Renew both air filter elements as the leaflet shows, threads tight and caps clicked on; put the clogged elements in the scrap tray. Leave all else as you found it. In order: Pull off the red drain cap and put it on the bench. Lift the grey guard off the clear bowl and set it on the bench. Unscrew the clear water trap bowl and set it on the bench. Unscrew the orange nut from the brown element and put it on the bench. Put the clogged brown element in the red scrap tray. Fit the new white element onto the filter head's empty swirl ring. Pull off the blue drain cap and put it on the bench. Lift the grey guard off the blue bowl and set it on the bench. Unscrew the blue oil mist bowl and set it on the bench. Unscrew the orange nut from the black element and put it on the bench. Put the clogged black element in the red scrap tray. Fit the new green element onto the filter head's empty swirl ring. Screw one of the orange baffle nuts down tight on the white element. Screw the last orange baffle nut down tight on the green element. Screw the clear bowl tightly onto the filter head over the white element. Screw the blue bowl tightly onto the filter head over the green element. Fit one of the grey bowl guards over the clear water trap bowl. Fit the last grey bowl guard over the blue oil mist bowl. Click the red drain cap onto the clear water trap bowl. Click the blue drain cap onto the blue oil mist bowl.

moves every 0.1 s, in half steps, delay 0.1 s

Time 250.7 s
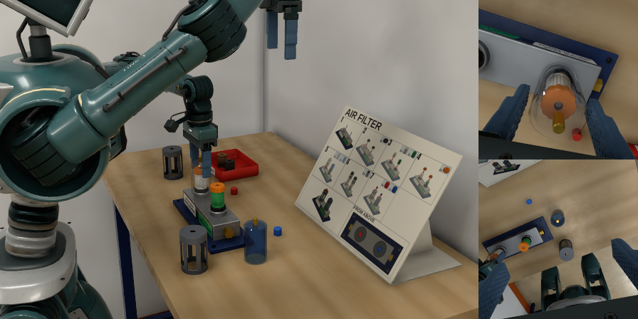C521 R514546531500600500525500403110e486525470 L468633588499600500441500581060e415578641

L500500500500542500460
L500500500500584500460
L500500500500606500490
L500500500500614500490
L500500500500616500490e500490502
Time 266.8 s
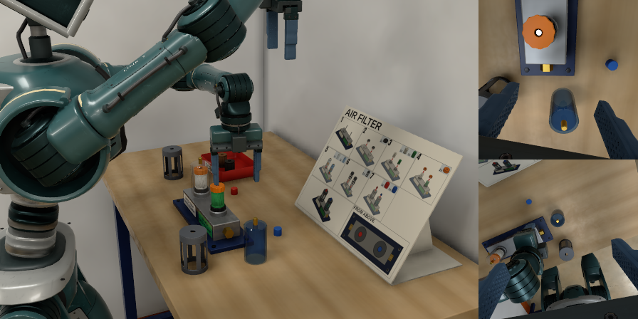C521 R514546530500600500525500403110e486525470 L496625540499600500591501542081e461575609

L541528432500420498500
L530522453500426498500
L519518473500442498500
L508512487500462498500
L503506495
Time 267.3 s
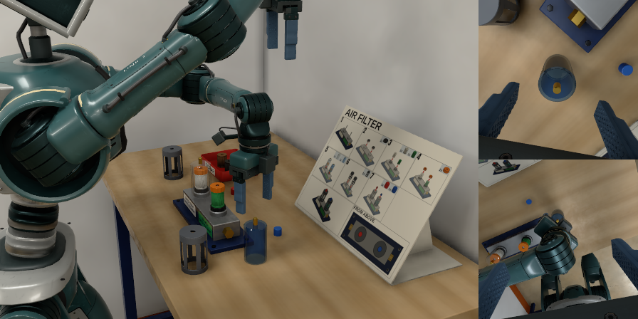C521 R514546531500600500525500403110e486525470 L502630531499600500558500581081e467578597

hold
L500500500500500500500
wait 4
L500502502
hold
hold
hold
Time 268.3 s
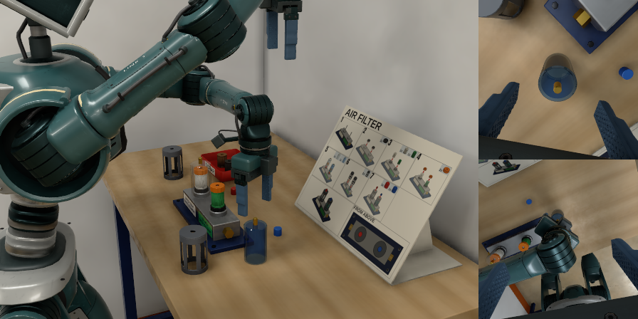C521 R514546531499600500525500403110e486525470 L502630531499600500557500582081e467578597

L500512498500500500486
L500526498
L502542500
L502554500
L500554500
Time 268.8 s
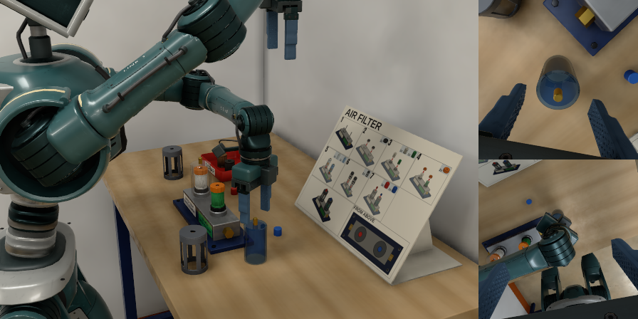C521 R514546531499600500525500403110e486525470 L502640531499600500557500582067e466583596

L500548500
L500534500
L500522500
hold
hold
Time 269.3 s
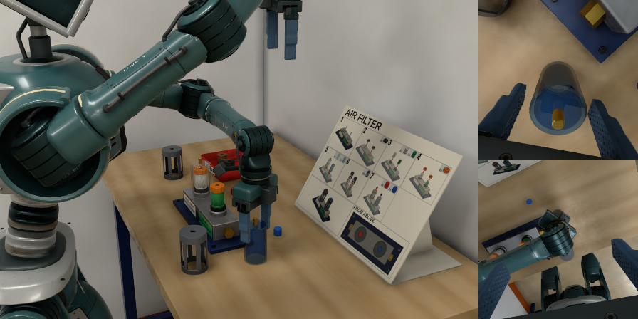C521 R514546531499600500525500403110e486525470 L502647531499600500557500582067e466587596

L500500500500500500460
L500500500500500500460
L500500500500500500460
L500500500500500500460
L500500500500500500490
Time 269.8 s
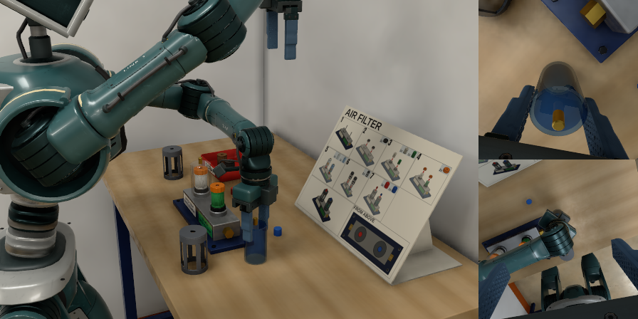C521 R514546531499600500525500403110e486525470 L502647531499600500557500582050e466587596

L500500500500500500490
L500500500500500500490
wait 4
L500484502500482500500
L497462505500462500500
L486432518500446500500
L472408534500434500500e488456544
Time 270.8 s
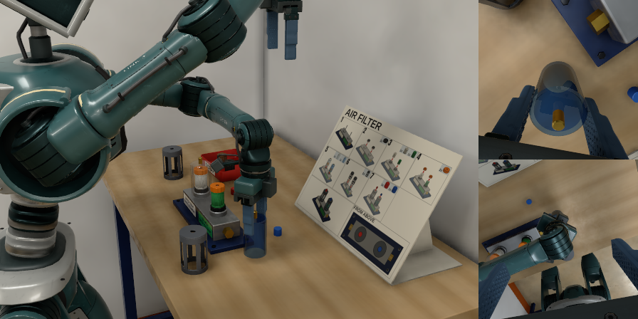C521 R514546530499600500525500403110e486525470 L501639532500600500534500594050e465584598

L464398549500428500500
L458396558500426500500
L452400565500426502500
L449408570500428502500e459438566
L447426572500428502500e447438568
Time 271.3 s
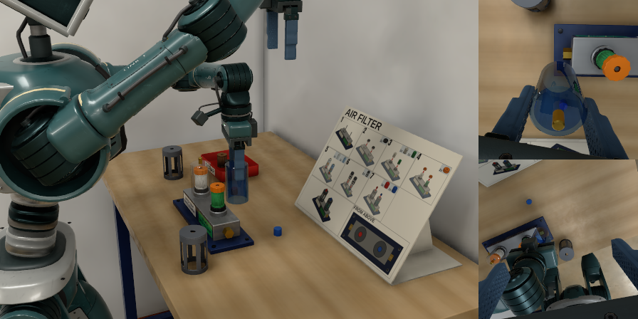C521 R514546531499600500525500403110e486525470 L489612549500600500466501594050e457570615

L447450570500426502500
L457496554500426502500
L473542536500426502500
L486566518500426502500
L497574506502426500500
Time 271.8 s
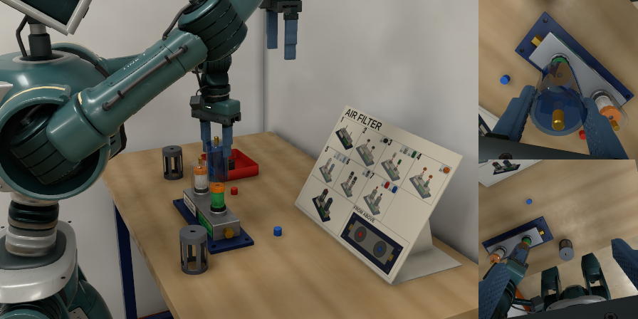C521 R514546531499600500525500403110e486524469 L480614561500600500413500550050e445569627

L500570500502426500500
L500562498500430500500
L500546500500442500500
L500528500500456500500
L500514500500476500500
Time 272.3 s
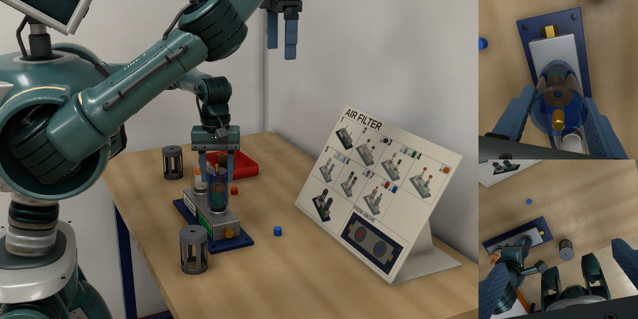C521 R514546531499600500525500403110e486524469 L480629561499600500400499491050e444576627

L500504500500492498500
hold
hold
hold
L500504500
L500508500
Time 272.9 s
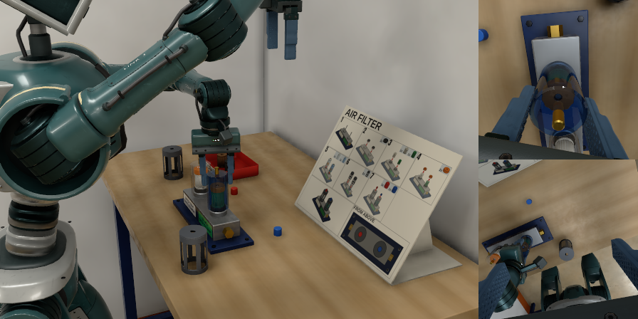C521 R514546531499600500525500403110e486524469 L480630561500600500401500489050e444577627

L500508500
L500508500
L500510500
L500510500e502496500
L500508500
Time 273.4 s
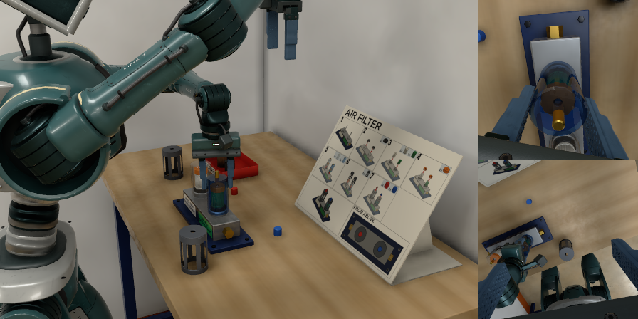C521 R514546531499600500524500403110e486525470 L480632561500600500401500489050e444577627

L500510500500500500500
L500514500
L500500500
hold
hold
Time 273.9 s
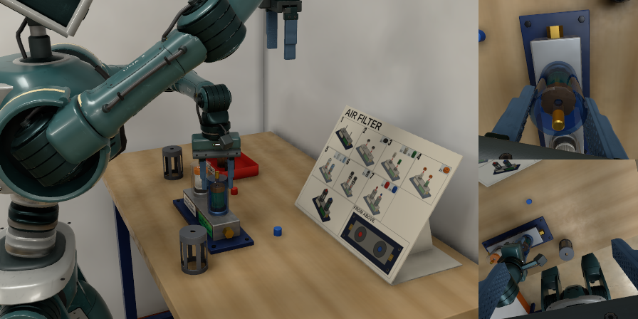C521 R515546531499600500525500403110e486525470 L480632561500600500401500489050e444577627

hold
hold
hold
L500500500500526500500
L500500500500556500500
L500500500500584500500
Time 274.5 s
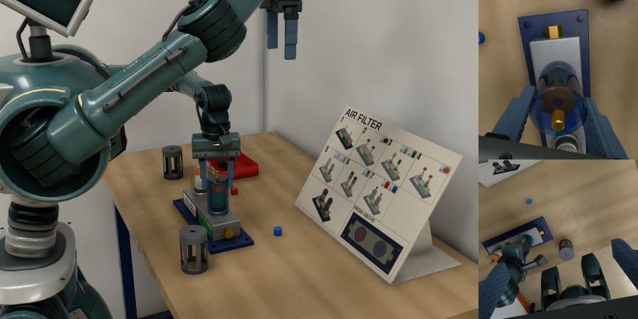C521 R514546531499600500525500403110e486525470 L480632561500600500400500503050e444577627

L500500500500604500500
L500500500500612500500
L500500500500612500500
L500500500500612500500e502486500
L498500500500614500500
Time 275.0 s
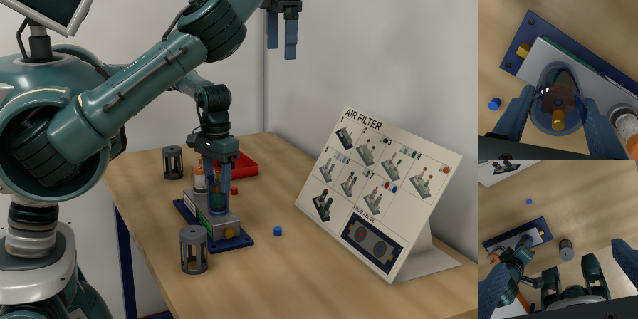C521 R514546531499600500525500403110e486525470 L480632561500600500448500585050e444575627

L498500500500614500500
L498500500502614500500
L500500500502614500500
L500500502502614500500
L500502502502614500500
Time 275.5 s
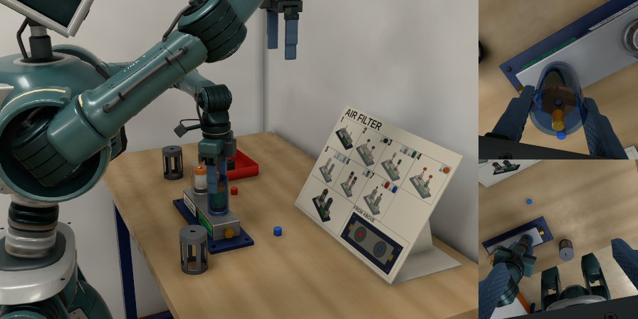C521 R514546531499600500525500403110e486525470 L480632561500600499560501580050e444574627

L500502502502614500500e500490502
L500502502500614500500
L500502502500614500500
L500502502500612500500
L500502502500614500500
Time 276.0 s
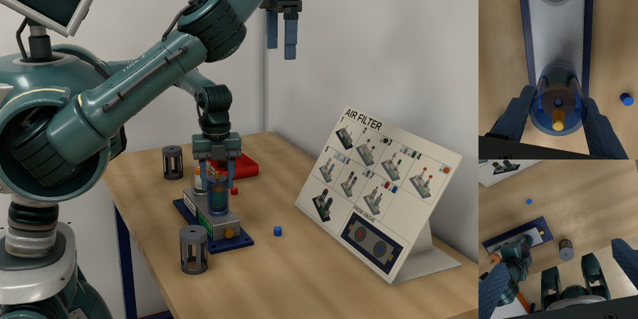C521 R514546530500600500525500403110e486525470 L480632561499600500600501495050e445573627

L500502502500614498500e500488500
L500502502500614498500
L500502502500614500500
L500502502500614500500
L500502502500612500500
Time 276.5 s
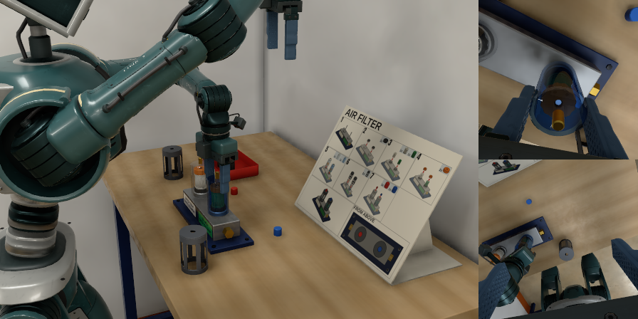C521 R514546530499600500525500403110e486525470 L480632561500600500542500409050e445571627

L500502502500614500500
L500502502500614500500
L500502502500610500500e500494500
L500502500500592500500
L500502500500564500514
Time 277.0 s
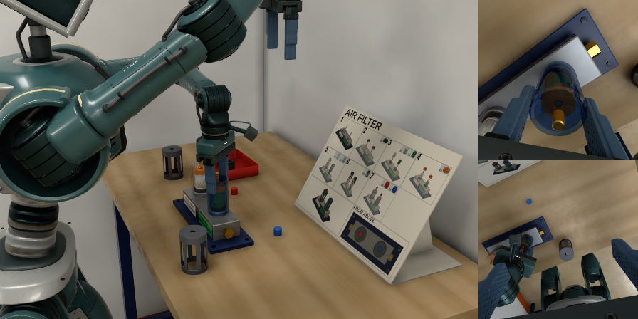C521 R514546530500600500525500403110e486525470 L480632561500600500437500422050e445570627

L500502500500512500510
L500502500500458500500
L500500500500418500500
L500500500500394500500e502498498
L500500500500386500500
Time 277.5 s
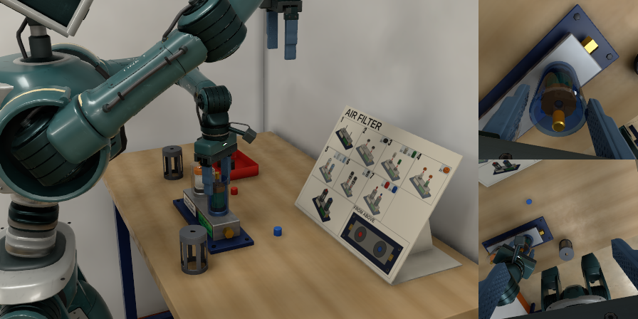C521 R514546531499600500525500403110e486525470 L480633561500600500465500406060e445571627

L502498500500386498500
L500500500500384498500
L500500500498384500500
L500500500498384500500e500504498
L500500500500384500500
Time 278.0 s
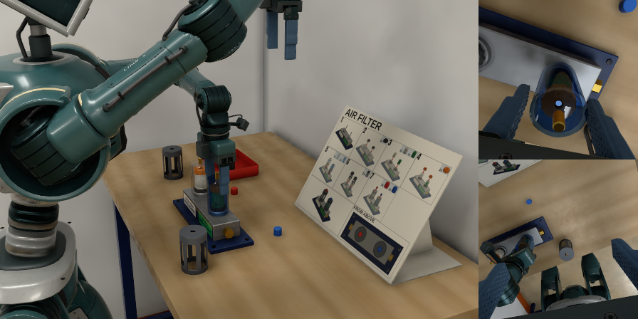C521 R514546531499600500525500403110e486524469 L480633561500600500575500434060e445572627

L500500500500386500500
L500500500500384500500e502502498
L500500500500384500500
L500500500500384500500
L500500500500384500500
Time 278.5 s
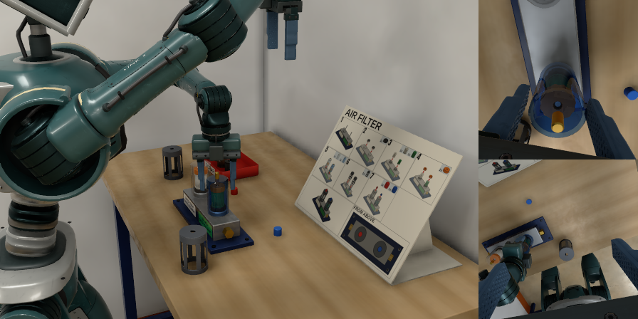C521 R514546531499600500525500403110e486525469 L480632561500600500593500537060e445573627

L500500500500384500500
L500500500500384500500e500502500
L500500500500384500500
L500500500500386500500
L500500500500388500500
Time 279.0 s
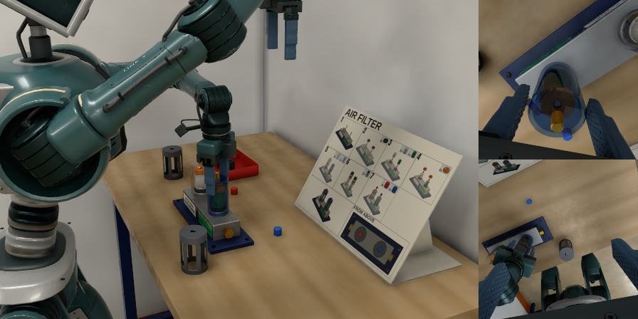C521 R514546531499600500525500403110e486525470 L480632561500600499509501600060e444575627

L500500500502406500500
L500500500502436500460
L500500498500490500460e500492502
L500500500500542500460
L500500500500582500460
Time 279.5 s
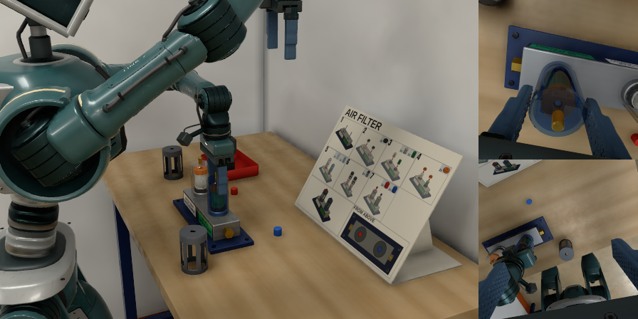C521 R514546531499600500525500403110e486525470 L480633561500600500470500595051e445575627

L500500500500606500490
L500500500500614500490
L500500502500614500490
L500500502500616500500
L500500502500616500500e500492500
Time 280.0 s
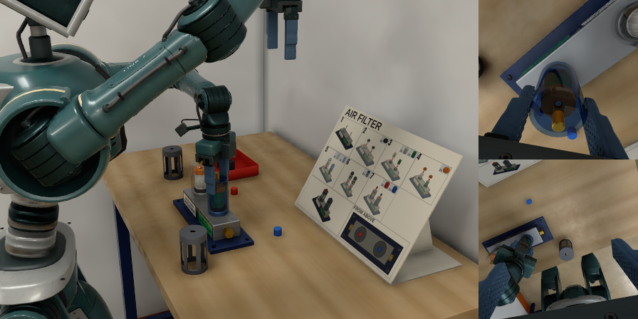C521 R514546530499600500525500403110e486525470 L480633561500600500565500576051e444574627

L500500502500614500500
L500500502500614500500
L500500502500616500500
L500500502500616500500e502492498
L500500502500616500500
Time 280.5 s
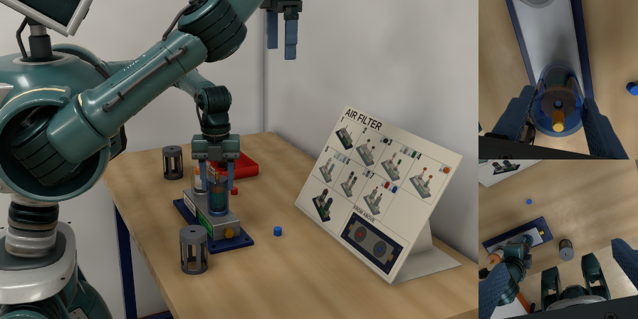C521 R514546530499600500525500403110e486525469 L480633561500600500597500477051e445573627

L500500502500614500500
L500500502500616500500
L500500502502616500500
L500500502502616500500e502490500
L500500502500616500500
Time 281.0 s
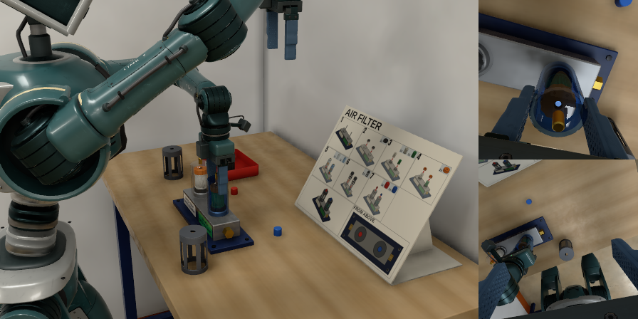C521 R514546530499600500525500403110e486525469 L480633561500600499523500403051e445571627

L500500502500614500500
L500500502502612500500
L500500502500594500500
L500500502500570500500
L500500502500538500500
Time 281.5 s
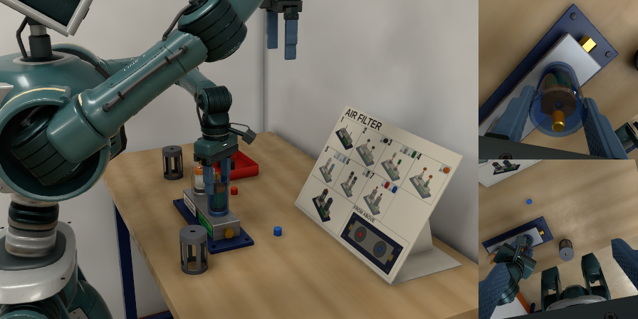C521 R514546530499600500525500403110e486525470 L480633561500600500432499427051e445571627

hold
L500500500500502500500
hold
L500500502500496500514
L500500502500474500510e500494500
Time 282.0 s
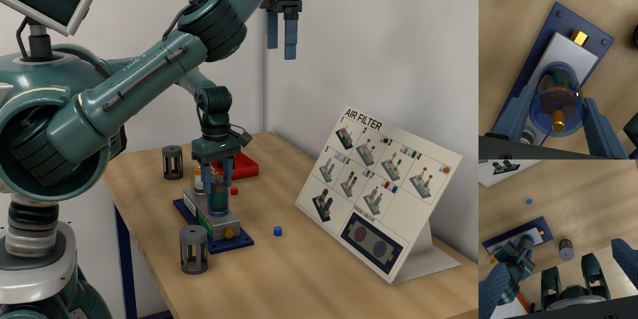C521 R514546531499600500525500403110e486525470 L480633561500600500425499434052e445571627

L500500500500448500500
L500500498500422500500
L500500500500404500500
L500500500500396500500
L500500500500394500500e500502500
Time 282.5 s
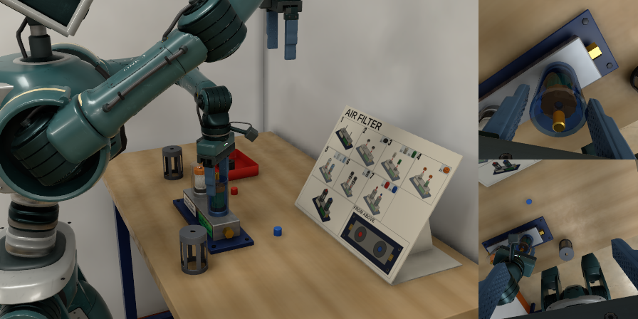C521 R514546531499600500525500403110e486525470 L480633561500600500491500400061e445571627

L500500500500394500500
L500500500500394500500
L500500500500394500500
L500500500500392500500e500502500
L500500500500392500500
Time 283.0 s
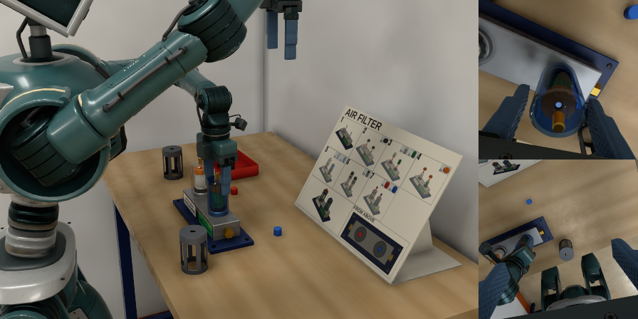C521 R514546531499600500525500403110e486525470 L480633561500600500573500432061e445572627

L500500500500394500500
L498500500500394500500
L500500500500394500500e500500500
L500500498500394500500
L500500498500394500500
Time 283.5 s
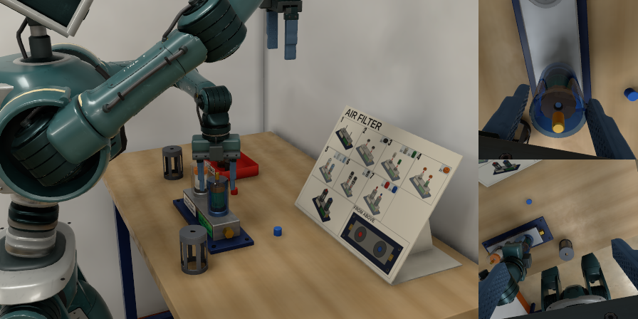C521 R514546531499600500525500403110e486525470 L480633561500600500597501526061e445573627

L500500500500392500500
L500500502500394500500
L500500500502394500500
L500500500502394500500e502502498
L500500500500394500500
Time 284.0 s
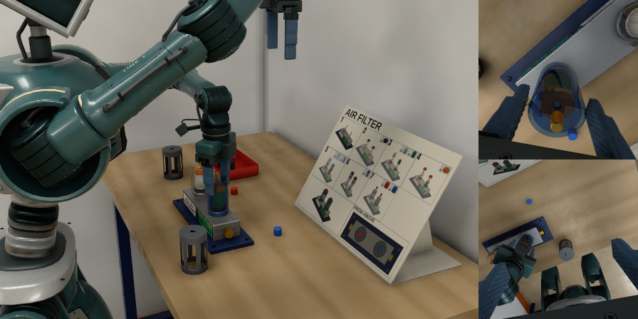C521 R514546531500600500525500403110e486525470 L480633561500600500529500596061e445575627

L500500500500392500500
L500500500500392500500
L500500500500398498500e500498500
L500500500500414500500
L500500500500440500460
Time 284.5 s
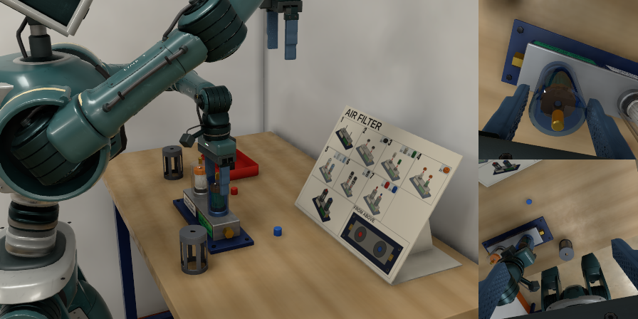C521 R514546531499600500525500403110e486525470 L480633561500600500431500572061e444576627

L500500500500490500460
L500500500500538500460
L500500500500576500460
L498500500500598500490
L498500500500606500490
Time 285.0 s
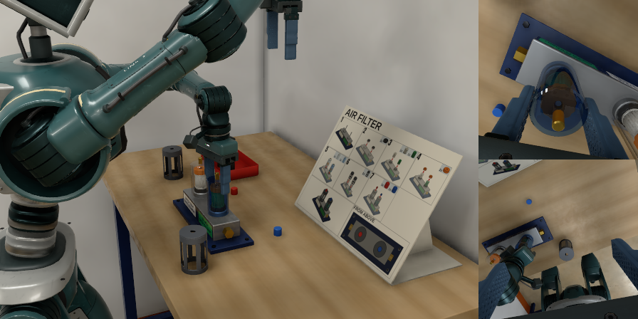C521 R514546531499600500525500403110e486525470 L480633561500600500455500589050e444576627

L498500500500608500490
L498500500500608500500
L498500500500608500500e502486500
L498500502502608500500
L498500502502608500500
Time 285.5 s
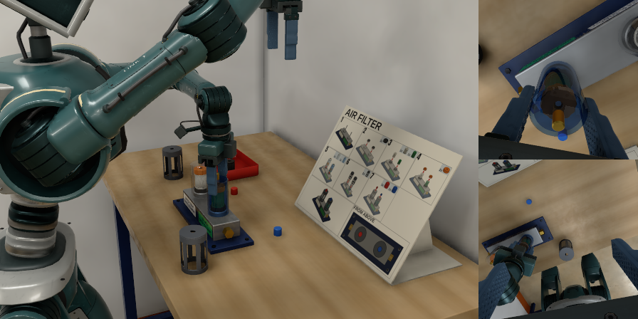C521 R514546530499600500525500403110e486525470 L480633561500600500552500585050e445574627

L498500502500608500500
L498500502502608500500
L498500502502608500500
L500500502500608500500
L500500502500608500500e500492500
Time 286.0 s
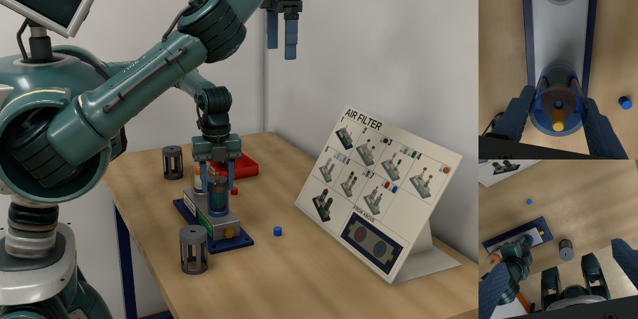C521 R514546530499600500525500403110e486525470 L480633561500600500599500490050e445573627

L500500502500608500500
L500500502500608500500
L500500502500606500500
L500500502500606500500e500492500
L500500502500606500500
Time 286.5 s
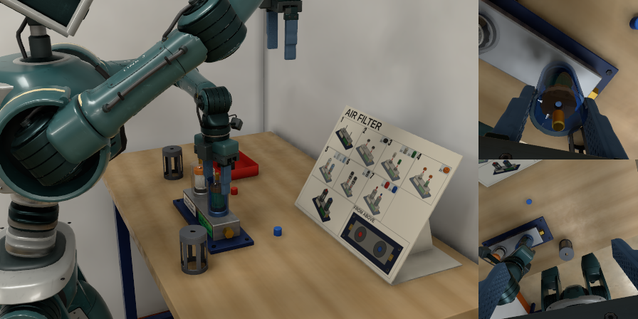C521 R514546530499600500525500403110e486525470 L480633561500600500552500415050e445572627

L500500502500606500500
L502500502500606500500
L502500502500608500500
L502500502500604500500
L500500500500586500500e500488502
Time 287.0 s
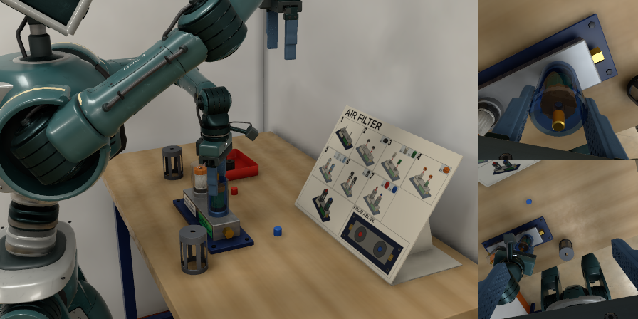C521 R514546530500600500525500403110e486524469 L480633561500600500455500411050e445571627

L500500500500564500500
L500500500500536500500
hold
hold
L500498500500474500514
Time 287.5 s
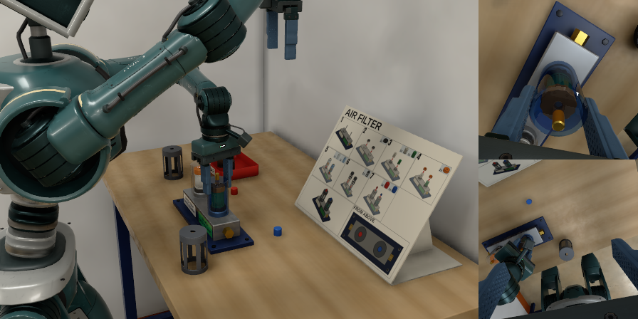C521 R514546531500600500525500403110e486525470 L480633561500600500424500435050e445570627

L500498500500444500510
L500500500500416500500
L500502500500398500500
L500500500500390500500
L500500500500388500500
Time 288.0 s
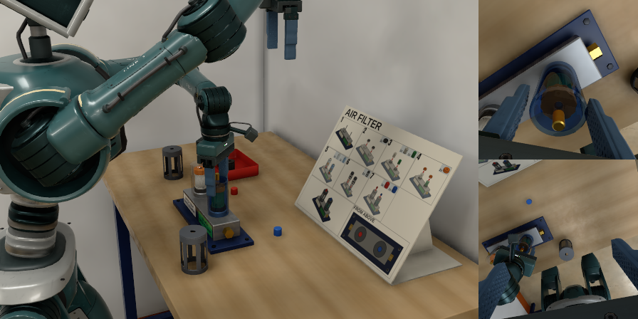C521 R514546531499600500525500403110e486525470 L480633561500600500483500401060e445571627

L500500500500386500500e500500500
L500500500500388500500
L500500500500388500500
L500500500500388498500
L500500500500386498500
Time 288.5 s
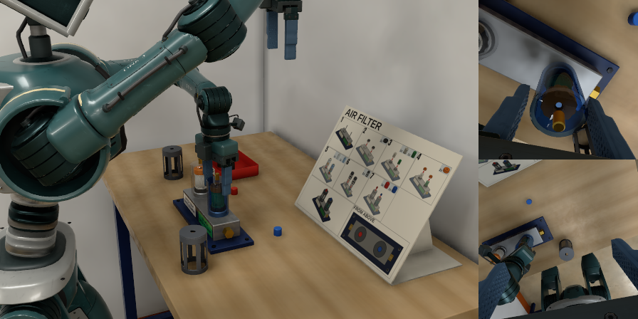C521 R514546531499600500525500403110e486525470 L480633561500600500579500438060e445573627

L500500500500386500500e500502500
L500500500500388500500
L500500500500388500500
L500500500500388500500
L500500500500386500500e500502500
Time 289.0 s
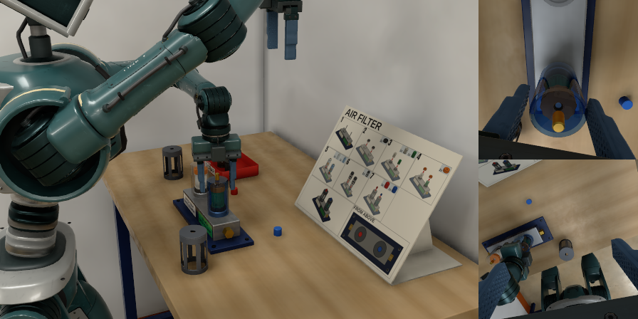C521 R514546530499600500525500403110e486525470 L480633561500600500592500540060e444574627

L500500500500386500500
L500500500500388500500
L500500500500388500500
L500500500500388500500
L500500500500388500500e500500500
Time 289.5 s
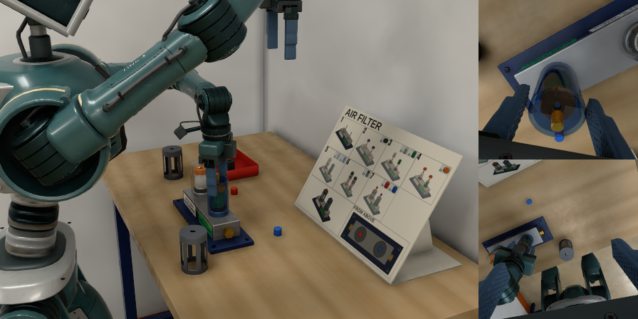C521 R514546531499600500525500403110e486525470 L480633561499600500498500600060e444576627

L500500500502388500500
L500500500502388500500
L500500498500392500500
L500500500500408500500
L500500500500436500460
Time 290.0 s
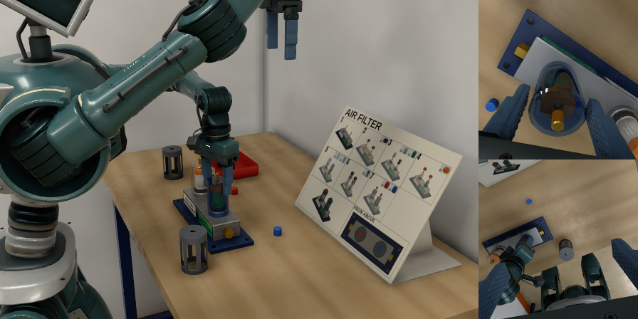C521 R514546531499600500525500403110e486525470 L480633561500600500419500558060e444577627

L500500500500490500460
L500500500500542500460
L500500500500582500460e500490502
L500500500500606500490
L500500500500614500490
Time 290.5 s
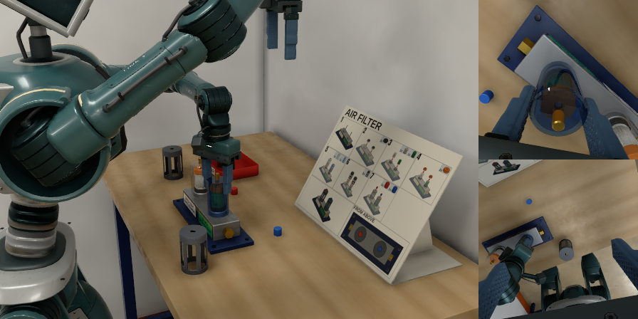C521 R514546531500600500525500403110e486525470 L480633561500600500444500583050e444576627

L500500500500616500490
L500500500500614500500
L500500500500614500500e500488502
L500500500500614500500
L498500502500616500500
